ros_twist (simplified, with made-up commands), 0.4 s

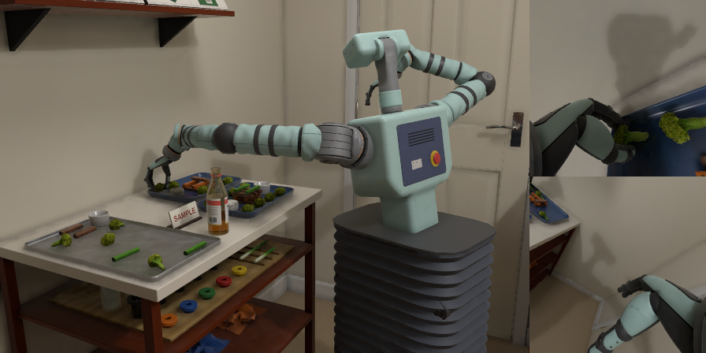R 355 -341 277, 0 0 -100, 100 0 0, 81, tips 13 -10 103, 18 89 104, 3 90 105. L 719 406 37, 0 0 -100, -70 -71 0, 31, tips 13 -16 105, 20 -60 106, 6 -60 105. Base. Camera -819 1306 508, 72 -65 -25, -67 -74 -2

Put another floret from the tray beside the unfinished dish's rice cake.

right_twist: {linear: {x: 0.000, y: 0.000, z: 0.000}, angular: {x: 0.00, y: 0.00, z: 0.00}}
right_gripper: {position: 0.081}
right_thumb: {thumb_x: 0.000, thumb_y: 0.000, thumb_z: 0.000}
right_index: {index_x: 0.000, index_y: 0.000, index_z: 0.000}
right_middle: {middle_x: 0.000, middle_y: 0.000, middle_z: 0.000}
left_twist: {linear: {x: -0.001, y: -0.002, z: -0.020}, angular: {x: 0.00, y: 0.00, z: 0.00}}
left_gripper: {position: 0.030}
left_thumb: {thumb_x: -0.002, thumb_y: 0.008, thumb_z: 0.002}
left_index: {index_x: 0.001, index_y: -0.007, index_z: 0.001}
left_middle: {middle_x: 0.000, middle_y: -0.005, middle_z: 0.001}
cmd_vel: {linear: {x: 0.000, y: 0.000}, angular: {z: 0.000}}
